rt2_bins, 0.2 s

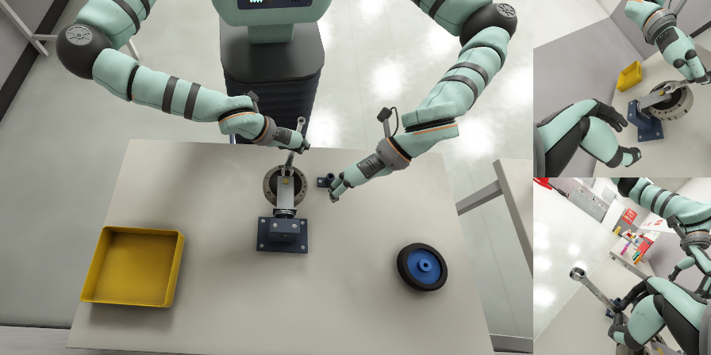R 426 20 116, -13 22 -97, 34 93 17, 3, tips 14 27 90, 15 48 92, 5 37 53. L 568 102 175, 4 -9 -99, -41 90 -10, 37, tips 13 -15 104, 18 -63 106, 4 -64 105. Base. Camera 787 -86 720, -43 4 -90, 9 100 1

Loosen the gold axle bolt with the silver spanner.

0 129 128 126 129 127 125 255 128 128 128 128 128 128 128 128 128 121 130 128 128 128 124 139 128 128 128 128 128 128 128 128 128 128 128 128
